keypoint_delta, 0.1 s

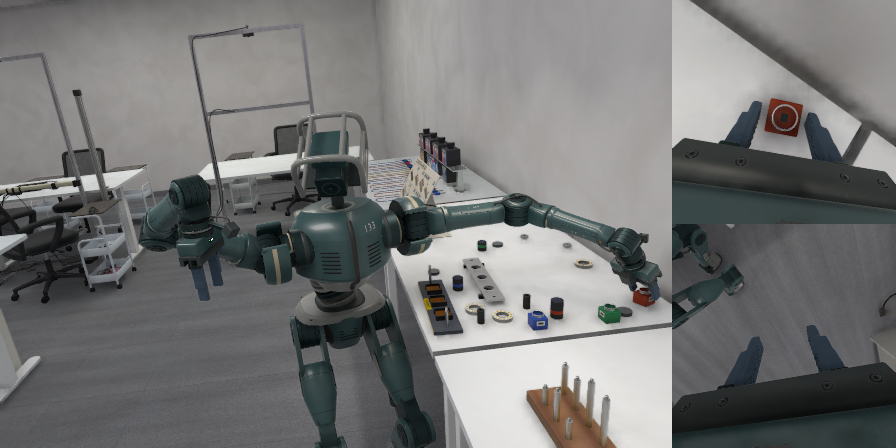R -310 421 918, 1 100 0, -19 0 -98, 56. L 801 708 1232, 47 85 23, 43 0 -90, 55. Base. Camera 747, -3 32 95, 99 11 0

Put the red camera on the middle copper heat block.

R500500500 L500509500500500499500500499 B500500500
